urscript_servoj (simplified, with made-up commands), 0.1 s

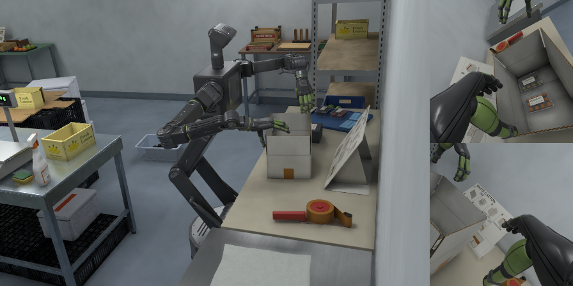R joints -48 66 58 124 104 -41 -23, 402 -364 1066, 43 25 -87, 75 43 50, 96, tips 15 -12 123, 21 106 124, 4 106 125, -12 107 121, -28 104 102. L joints 93 26 -78 99 91 -66 7, 457 -31 1081, -1 1 -100, -38 92 1, 83, tips 15 2 124, 21 -95 125, 4 -96 125, -13 -96 122, -27 -93 108. Torso joints 433. Base. Camera 810 -1993 1845, -36 83 -42, 93 35 -9
right: servoj([-0.8300, 1.1585, 1.0193, 2.1645, 1.8066, -0.7225, -0.4073])
right: rq_move(0)
right: set_thumb([0.015, -0.012, 0.123])
right: set_index([0.021, 0.106, 0.124])
right: set_middle([0.004, 0.106, 0.125])
right: set_ring([-0.012, 0.107, 0.121])
right: set_little([-0.028, 0.104, 0.102])
left: servoj([1.6225, 0.4542, -1.3581, 1.7330, 1.5853, -1.1594, 0.1233])
left: rq_move(34)
left: set_thumb([0.015, 0.002, 0.124])
left: set_index([0.021, -0.095, 0.125])
left: set_middle([0.004, -0.096, 0.125])
left: set_ring([-0.013, -0.096, 0.122])
left: set_little([-0.027, -0.093, 0.108])
set_torso([0.433])
set_base([0.000, 0.000, 0.0000])

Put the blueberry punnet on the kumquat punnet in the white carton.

right: servoj([-0.8303, 1.1559, 1.0137, 2.1599, 1.8099, -0.7202, -0.4165])
right: rq_move(1)
left: servoj([1.6176, 0.7365, -1.3294, 1.8620, 1.6154, -1.1994, 0.1326])
left: set_ring([-0.012, -0.097, 0.122])
left: set_little([-0.028, -0.097, 0.106])
set_base([0.000, 0.000, 0.0003])
